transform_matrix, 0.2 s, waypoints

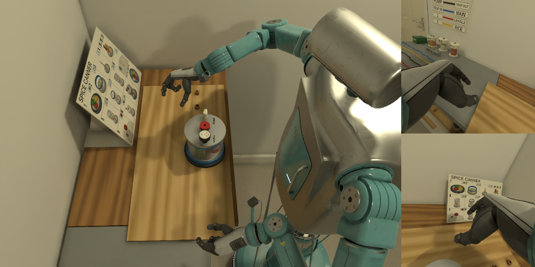R 480 -295 245, 34 34 -88, 83 -55 11, 42, tips 15 8 125, 15 86 126, 6 44 74. L 376 162 150, 62 -53 -57, -64 -76 0, 20, tips 15 -23 124, 15 -71 125, 7 -43 74. Base. Camera 385 593 1180, 0 -62 -79, -100 1 -1
right matrix: 0.443 0.829 0.343 0.480 0.763 -0.549 0.342 -0.295 0.471 0.110 -0.875 0.245; gripper: 0.042; thumb: 0.015 0.008 0.125; index: 0.015 0.086 0.126; middle: 0.006 0.044 0.074
left matrix: 0.440 -0.645 0.625 0.376 -0.369 -0.764 -0.529 0.162 0.818 0.002 -0.575 0.150; gripper: 0.020; thumb: 0.015 -0.023 0.124; index: 0.015 -0.071 0.125; middle: 0.007 -0.043 0.074
base: 0.000 0.000 0.000

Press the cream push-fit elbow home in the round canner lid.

right matrix: 0.501 0.701 0.507 0.524 0.585 -0.707 0.399 -0.298 0.638 0.096 -0.764 0.259; gripper: 0.065; thumb: 0.015 -0.010 0.124; index: 0.015 0.104 0.125
left matrix: 0.441 -0.645 0.624 0.377 -0.369 -0.764 -0.529 0.162 0.819 0.003 -0.574 0.150
